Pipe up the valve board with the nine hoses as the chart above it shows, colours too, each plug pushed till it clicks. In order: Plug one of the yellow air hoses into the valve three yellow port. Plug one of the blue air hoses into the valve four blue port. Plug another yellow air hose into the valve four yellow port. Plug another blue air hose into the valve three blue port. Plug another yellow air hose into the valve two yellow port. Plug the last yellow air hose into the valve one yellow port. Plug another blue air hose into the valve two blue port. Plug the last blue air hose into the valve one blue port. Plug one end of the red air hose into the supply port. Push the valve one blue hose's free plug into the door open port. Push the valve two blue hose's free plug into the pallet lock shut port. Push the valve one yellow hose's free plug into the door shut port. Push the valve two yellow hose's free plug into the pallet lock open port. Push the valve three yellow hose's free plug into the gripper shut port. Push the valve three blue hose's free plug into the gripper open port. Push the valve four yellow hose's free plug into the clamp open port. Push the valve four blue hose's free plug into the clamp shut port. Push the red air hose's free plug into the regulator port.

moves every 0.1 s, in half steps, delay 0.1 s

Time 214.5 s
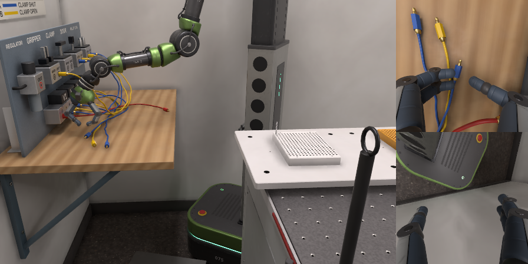C522 R577679696460592502409460493126t500425646i512574647m488574647e595536688 L392611551501596474400500496022t500520629i512481631m488481631e487540598

hold
hold
hold
L508502503500508500500
L511504505500516500500
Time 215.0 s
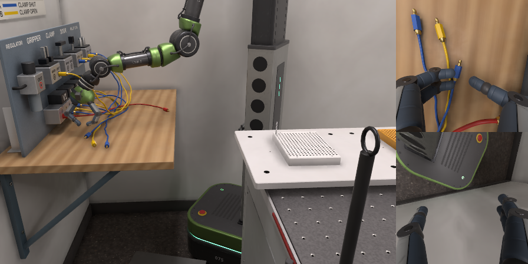C522 R577679696460592502409460493126t500425646i512574647m488574647e595536688 L392611551501596474400500496022t500520629i512481631m488481631e487541598

L517510504500524500500
L518516506500528500500
L517528504500524500500
L509536504500516500500
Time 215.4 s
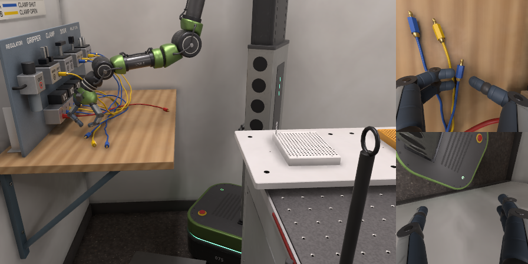C522 R577679696460592502409460493126t500425646i512574647m488574647e595536688 L394614551498596474400500510022t500520629i512481631m488481631e490541598

L503538502
L502532501
L503526500
L503522500
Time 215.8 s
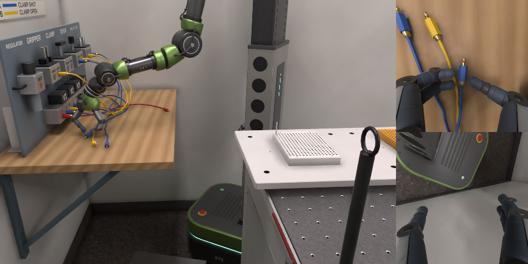C522 R577679696460592502409460493126t500425646i512574647m488574647e595536688 L395620552496596474401500515022t500520629i512481631m488481631e489541598

L502514501
L502508501
hold
Lt500496500i500504500m500503501
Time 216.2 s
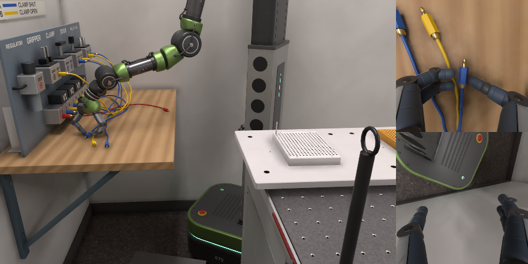C522 R577679696460592502409460493126t500425646i512574647m488574647e594536688 L395622552496596474401500515022t500520629i512481631m488481629e489541597

Lt500495500i500505500m500504502
Lt500495500i500505500m500499502
Lt500495500i500505500
Lt500495500i500505500m500498501
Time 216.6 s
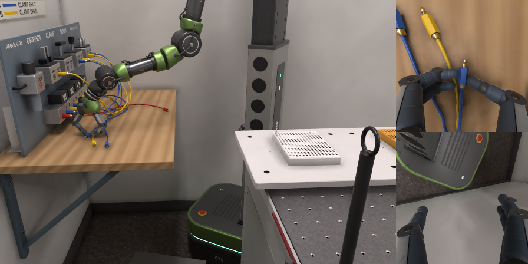C522 R577679696460592502409460493126t500425646i512574647m488574647e594536688 L395622552496596474401500515014t500515629i512485631m488482629e489541597

Lt500495500i500505500
Lt500496497i500503498m500503500
Lt500489492i500510494m500510498
Lt500482486i500516490m500516494
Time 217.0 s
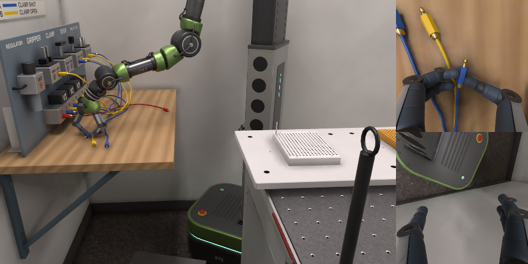C522 R577679696460592502409460493126t500425646i512574647m488574647e595536688 L395622552496596474401500515009t500511629i512487632m488481629e489541597

Lt500483486i500518488m500516493
L500502503t500484488m500513494
L500496503
L502486501m500511495
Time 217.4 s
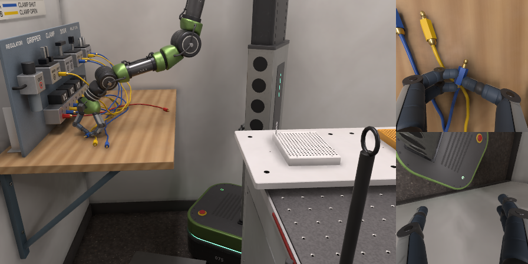C522 R577679696460592502409460493126t500425646i512574647m488574647e595536688 L395622552496596474401500515004t500508626i512487631m488487627e489541597

L502472501
L502458501t500487491i500516490m500509496
L502452501t500489493i500514492m500507497
L502454501
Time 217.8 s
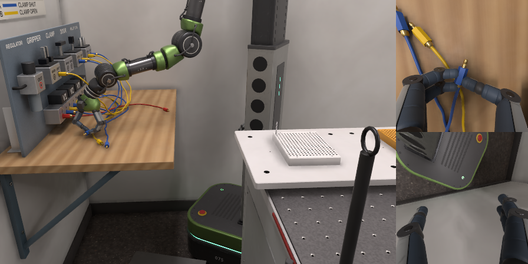C522 R577679696460592502409460493126t500425646i512574647m488574647e595536688 L395617552496596474401500515003t500508626i512487631m488488628e490541598

L502468501
L502482501
hold
hold
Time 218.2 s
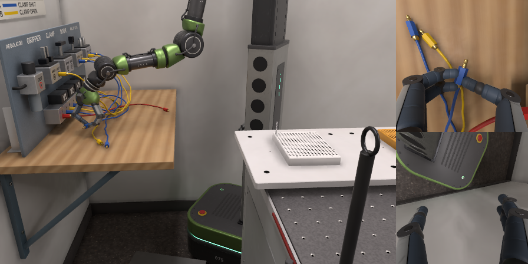C522 R577679696460592502409460493126t500425646i512574647m488574647e595536688 L395612552496596474401500515004t500508626i512487631m488488628e491542599

hold
L503496468
L505488437500502500500
L506460426502512501500
L504426439506524502500
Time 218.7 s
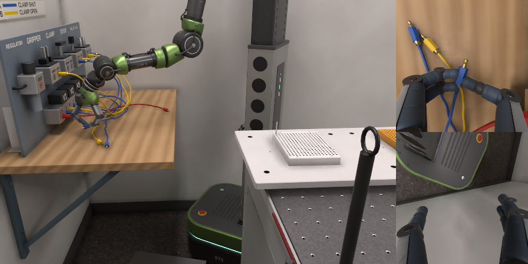C522 R577679696460592502409460493126t500425646i512574647m488574647e595536688 L395611546496597474401500515004t500508626i512487631m488488628e489541596

L503394472508536503500
L499374504508542503500
L499366526507546505500t500487492i500516491m500508496
L496364537508548503500t500485490i500517490m500510495
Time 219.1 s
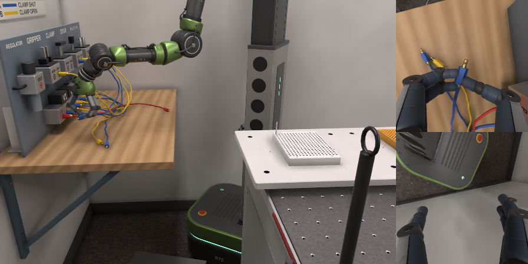C522 R577679696460592502409460493126t500425646i512574647m488574647e595536688 L395594541490597479406498535004t500508626i512487631m488488628e490541594

L497374539508550503500t500484488i500519488m500512494
L495388538508550503500t500484488
L493412537510548503500
L490434535510548503500
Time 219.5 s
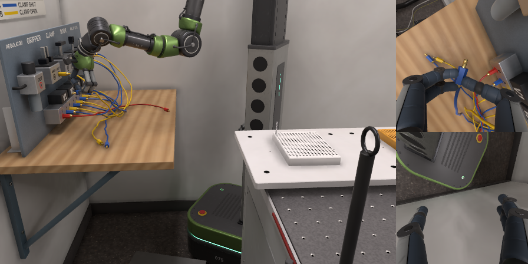C522 R577679696460592502409460493126t500425646i512574647m488574647e595536688 L394574548482598487420494560003t500508626i512487632m488488629e487539591

L487454535510548503500
L486472537509548501500
L486486537508548503500
L485496538509548504500t500486490i500517490m500509495
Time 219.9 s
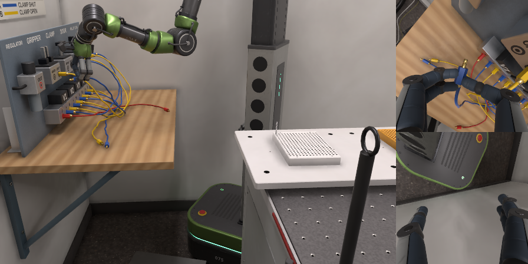C522 R577679696460592502409460493126t500425646i512574647m488574647e595536688 L392566554479598498440489579003t500508626i512487632m488488629e482537588

L484500536509548504500t500489493i500515492m500507497
L483502534509548504500
L476502527508538503500
L472502519506526502500
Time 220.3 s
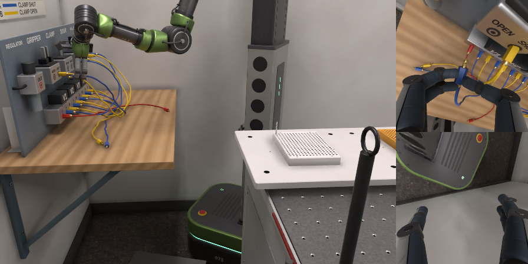C522 R577679696460592502409460493126t500425646i512574647m488574647e595536688 L389567560477597509464484592003t500508627i512487632m488488629e477535585

L477500511503514500500
hold
L498498503500502500500
hold
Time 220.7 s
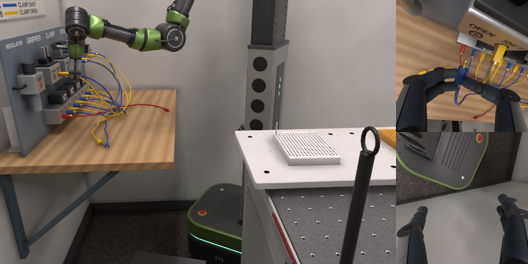C522 R577679696460592502409460493126t500425646i512574647m488574647e595536688 L385567562479597512473482594003t500508627i512487632m488488629e473533584

hold
hold
hold
L480498500
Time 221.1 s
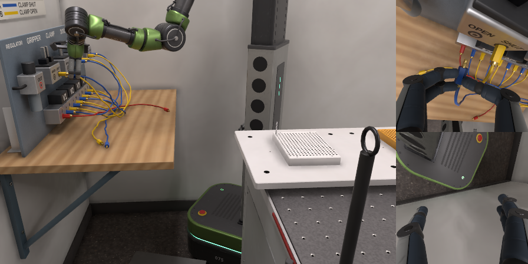C522 R577679696460592502409460493126t500425646i512574647m488574647e595536688 L385567562478597512473482594003t500508627i512487632m488488629e473533584

L461496499501500498500
L452496498
L458496497
L467498498
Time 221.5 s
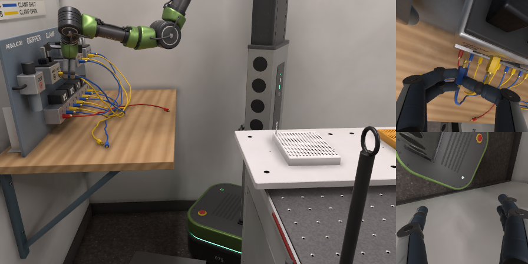C522 R577679696460592502409460493126t500425646i512574647m488574647e595536688 L378567561479597513472481594003t500508627i512487632m488488629e468530582

L476496500
L482496502
L484496501
L486498500
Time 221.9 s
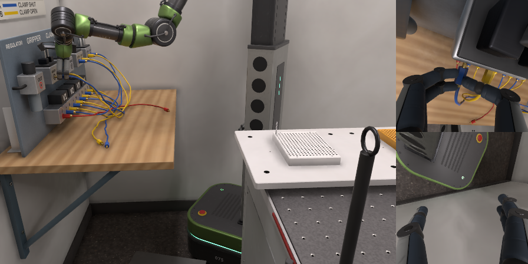C522 R577679696460592502409460493126t500425646i512574647m488574647e595536688 L374567561479597513472481594003t500508627i512487632m488488629e465527581

L483498500t500486491i500517490m500509495
L481498499t500485489i500518489m500511494
L481498499t500483487i500520488m500513493
L480498498
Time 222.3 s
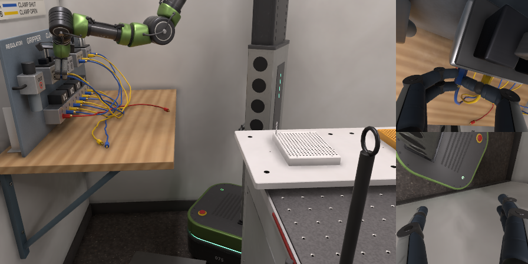C522 R578679696460592502409460493126t500425646i512574647m488574647e595536688 L373567561479597513472481594003t500508627i512487632m488487629e463526580

L477496498
L474496499
L474498499
hold
